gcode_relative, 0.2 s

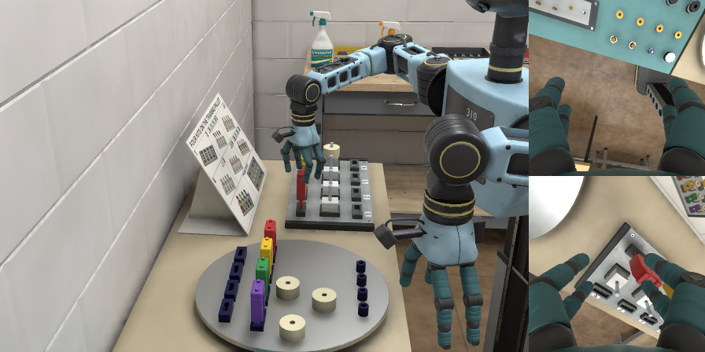R 350 -395 162, 0 -1 -100, 41 -91 1, 60, tips 19 -38 131, 19 38 131, -19 38 131, -19 -38 131. L 358 442 338, 0 0 -100, 0 -100 0, 112, tips 19 66 131, 19 -66 131, -19 -66 131, -19 66 131. Base. Camera 688 1088 843, -14 -90 -42, -99 16 -2

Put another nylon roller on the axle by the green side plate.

T1 G91 G1 X13.1 Y54.4 Z-11.5 A-0.1 B0.0 C1.1 S61.0
